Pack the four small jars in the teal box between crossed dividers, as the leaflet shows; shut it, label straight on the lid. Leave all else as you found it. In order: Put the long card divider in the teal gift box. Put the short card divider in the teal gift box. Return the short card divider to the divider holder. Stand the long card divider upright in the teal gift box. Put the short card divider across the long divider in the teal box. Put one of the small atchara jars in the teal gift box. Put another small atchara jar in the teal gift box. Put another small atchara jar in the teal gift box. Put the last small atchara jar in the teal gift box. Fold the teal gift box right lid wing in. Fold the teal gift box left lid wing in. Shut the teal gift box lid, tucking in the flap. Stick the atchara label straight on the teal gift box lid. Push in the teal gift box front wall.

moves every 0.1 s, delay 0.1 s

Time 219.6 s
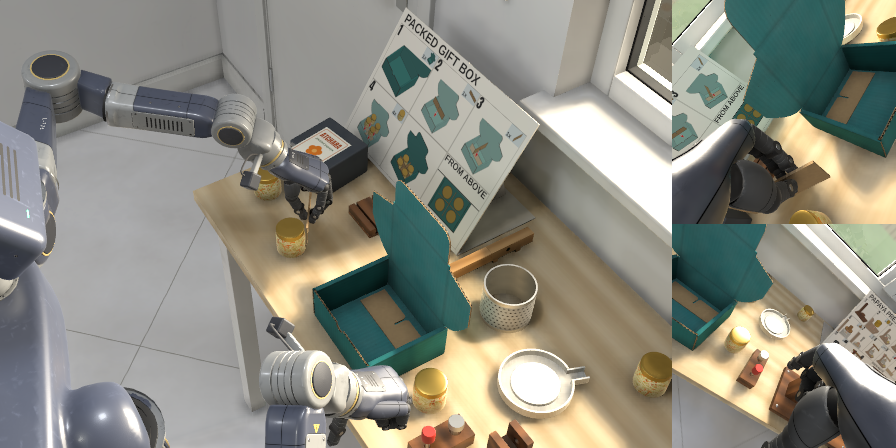C547 R509772410500600500586500550072t515488623i516605624m506544574r490540567l478539560e489759328 L484791526500600500400500495000t515462625i524448625m506447626r490459558l478459552e381730539

L504501524500482500500
L515503526500483500500
L528505525500485501500
L539506524501487501500e542506496
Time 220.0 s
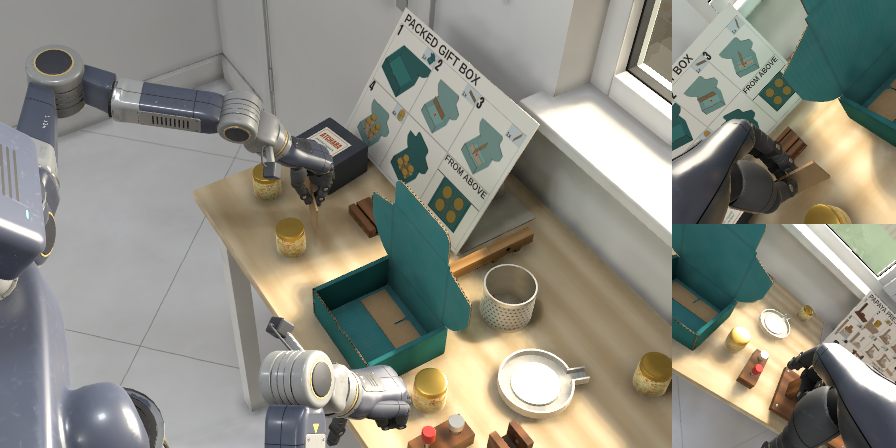C547 R509772410500600500586500550072t515488623i516605624m506544574r490540567l478539560e489759328 L487792537500600500405500469000t515462625i524448625m506447626r490459558l478459552e383727539

L544506523501489500500e548505492
L543507523501490499500e547508489
L536512519501491499500
L526518514501493499500
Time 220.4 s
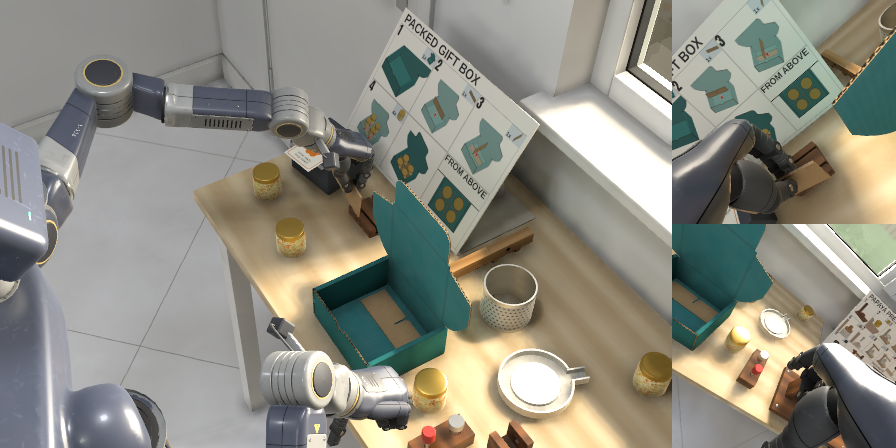C547 R509772410500600500587500550072t515488623i516605624m506544574r490540567l478539560e489759328 L508797549500600500412500452000t515462625i524448625m506447626r490459558l478459552e407732535

L513525507
L503528502500499500500
L499518500
L499506499
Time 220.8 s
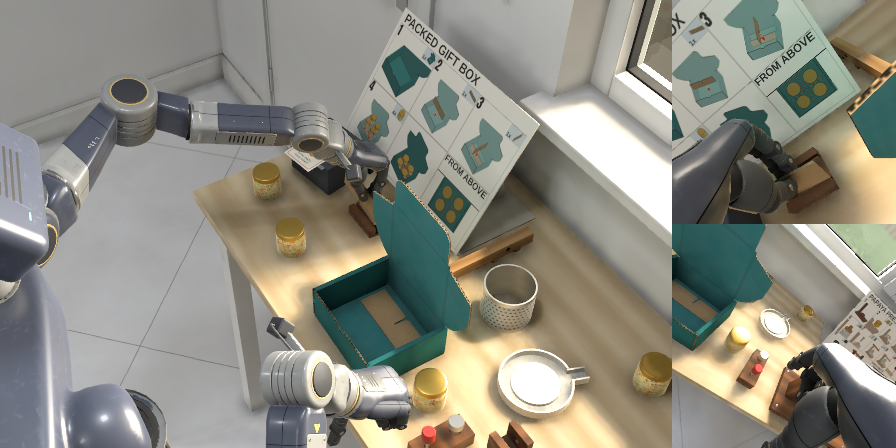C547 R509772410500600500586500550072t515488623i516605624m506544574r490540567l478539560e489759328 L511807551499600500414499449000t515462625i524448625m506447626r490459558l478459552e412739533

hold
hold
hold
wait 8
R501504521500498500500t500504501i499496501 L498501501501499498500
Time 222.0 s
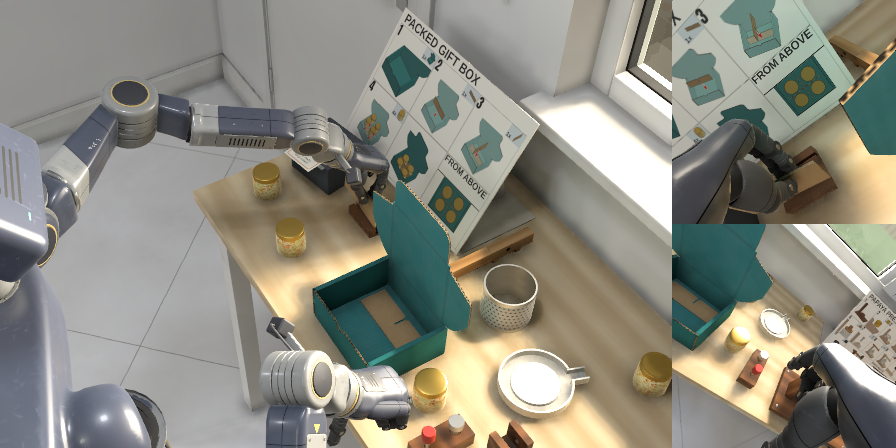C547 R509772410500600500586500550072t515488623i516605624m506544574r490540567l478539560e489759328 L511807551500600500414500449000t515462625i524448625m506447626r490459558l478459552e411739533

R504508543499496501500t500512501i499489501 L497502503502497497500t500491497i499504499r500499499e497499501
R505509552499496501500t500511501i500489501 L497504504502497497500
R505509552500496500500t500512500i500487496 L498504504502498496500
R505509550500496500500t500510494i500487489e519494543 L497503503502497496500
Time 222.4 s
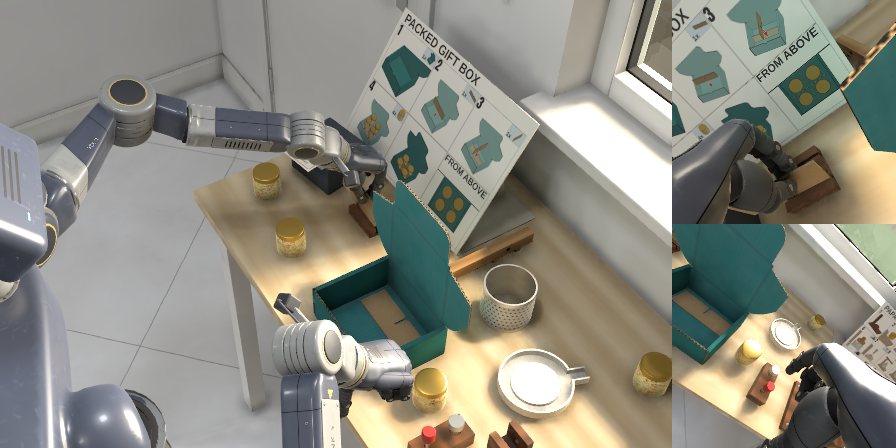C547 R511775424498600499584502554057t515498624i515595625m506544574r490540567l478539560e498757340 L511808552503600502415504447000t515461624i524448626m506447626r490458557l478459552e410738534

R504508550500496500500t500512487i501487484e516493543 L496502502502497497500
R504510550500497500500t500511484i500496492e513496544
R504513549500498501500t499505491i500498494e509499544
R504515548500500501500t500501498i500498498e506499543
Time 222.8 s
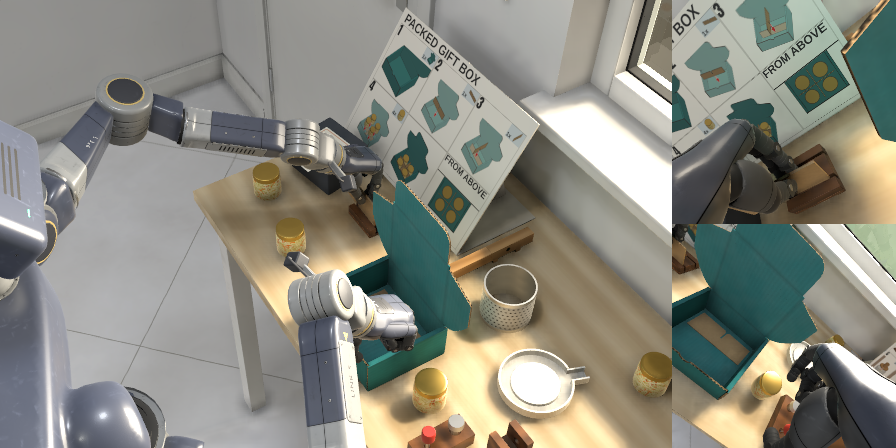C547 R513780449497600497581504559034t516513611i516581612m506544574r490540567l478539560e506754364 L510810553507600505417509444000t514461624i524448626m506447626r490458557l478459552e409739534

R503518547500502501500t500503501i501494496m500500499r500501498l501500498
R502522546500505501500t500501499i500500501m500499500r500500499l501500499
R502525545500506501500t500504498i500498501m500500499r500500499
R502526542500506501500t500499497i499503500m500500501r500500501l500500501
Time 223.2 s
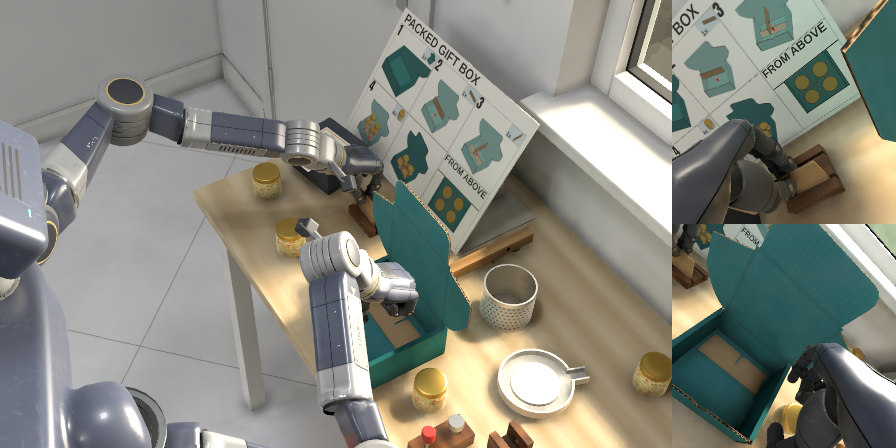C547 R514787468495600496582506556030t515515611i516577609m506544573r490540565l479539559e506755379 L510810553507600505417508444000t514461624i524448626m506447626r490458557l478459552e409739534

R502528537500506501500i500501499e491505537
R502529525500504501500t500498499e492506524
R503530512e494510511 L499499499500500499500
R504531504
